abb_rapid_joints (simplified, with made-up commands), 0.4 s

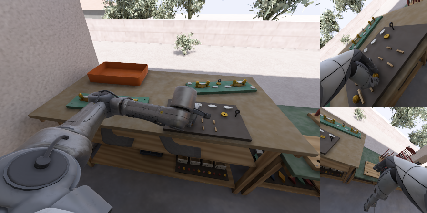R joints 16 136 -14 127 110 -37 35, 501 -452 254, 0 0 -100, 100 0 0, 104, tips 9 -10 133, 25 112 135, 7 113 135, -11 113 131. L joints 56 49 -59 133 37 -97 83, 577 126 33, 1 0 -100, -100 1 -1, 12, tips 16 -35 134, 26 -63 136, 6 -64 135, -11 -43 65. Torso joints 571. Base. Head 29 39. Camera 129 41 481, 68 38 -63, 49 -87 0
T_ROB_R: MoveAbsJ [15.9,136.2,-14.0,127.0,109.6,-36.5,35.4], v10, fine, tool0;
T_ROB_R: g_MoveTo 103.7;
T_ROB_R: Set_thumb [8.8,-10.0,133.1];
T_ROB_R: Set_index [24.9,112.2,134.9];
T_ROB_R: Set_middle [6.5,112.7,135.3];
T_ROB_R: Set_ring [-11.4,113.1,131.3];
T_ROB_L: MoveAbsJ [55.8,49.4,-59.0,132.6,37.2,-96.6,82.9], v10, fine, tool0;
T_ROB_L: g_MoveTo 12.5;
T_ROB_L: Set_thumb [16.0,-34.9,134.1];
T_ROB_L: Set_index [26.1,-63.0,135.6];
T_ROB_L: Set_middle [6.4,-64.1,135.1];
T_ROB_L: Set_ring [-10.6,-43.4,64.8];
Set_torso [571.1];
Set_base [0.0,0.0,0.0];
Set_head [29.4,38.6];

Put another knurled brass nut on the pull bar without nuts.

T_ROB_R: MoveAbsJ [15.7,136.3,-14.2,127.2,109.2,-36.1,35.7], v10, fine, tool0;
T_ROB_L: MoveAbsJ [57.3,49.9,-58.2,133.1,39.4,-97.4,83.3], v50, fine, tool0;
T_ROB_L: g_MoveTo 0.3;
T_ROB_L: Set_thumb [17.0,-45.8,131.2];
T_ROB_L: Set_index [24.1,-57.0,133.6];
T_ROB_L: Set_middle [6.9,-59.0,132.9];
T_ROB_L: Set_ring [-10.6,-44.7,61.0];
Set_torso [573.2];
Set_base [0.0,0.1,0.0];
Set_head [29.3,38.7];
